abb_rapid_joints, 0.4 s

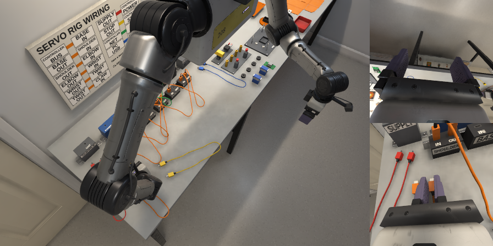R joints 17 54 -110 80 93 -59 27, -71 -408 804, -88 7 -47, 8 100 0, 15. L joints 11 25 -32 104 27 -99 36, 403 198 944, 0 0 -100, 0 -100 0, 94. Torso joints 572. Base. Camera 339 -540 1760, -32 40 -86, 79 61 0
T_ROB_R: MoveAbsJ [16.6,54.4,-109.7,79.7,92.6,-58.6,27.0], vmax, fine, tool0;
T_ROB_R: g_MoveTo 14.8;
T_ROB_L: MoveAbsJ [10.5,24.7,-32.3,104.3,26.8,-99.0,35.5], vmax, fine, tool0;
T_ROB_L: g_MoveTo 94.0;
Set_torso [572.0];
Set_base [0.0,0.0,0.0];

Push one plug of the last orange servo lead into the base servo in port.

T_ROB_R: MoveAbsJ [17.8,61.9,-110.9,93.0,81.0,-52.0,37.0], vmax, fine, tool0;
T_ROB_R: g_MoveTo 0.1;
Set_base [0.0,-0.1,0.0];
